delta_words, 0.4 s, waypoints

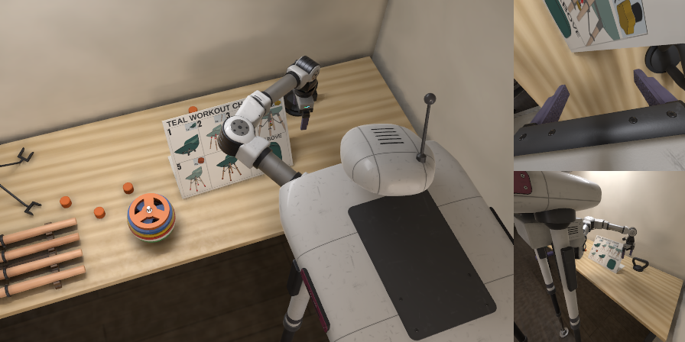R 184 1477 1178, -1 100 0, -18 0 98, 102. Base. Camera 2395, 2 84 54, 100 -2 0

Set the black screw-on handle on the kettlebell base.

R right 13 up 6 away 146 tipaway 1 ccw 14 B500500500
